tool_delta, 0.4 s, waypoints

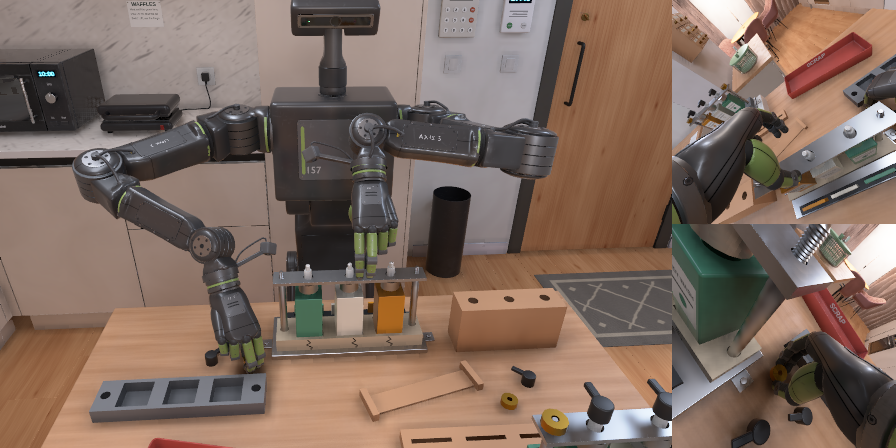R -161 649 685, 0 100 1, 48 1 -88, 18, tips 15 29 124, 24 64 125, 7 61 123, -10 43 56, -22 42 51. L 48 464 737, 0 100 -1, -6 1 100, 63, tips 15 -8 124, 24 -86 126, 6 -86 125, -10 -40 66, -22 -39 59. Base. Camera 664, 0 47 88, 100 0 0

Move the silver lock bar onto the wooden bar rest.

R499499502500500500485t502514496i499492498m500496499r500500500l500500500 L520512514500500499501t500500500i500500500m500500500r500500500l500500499 B500500500
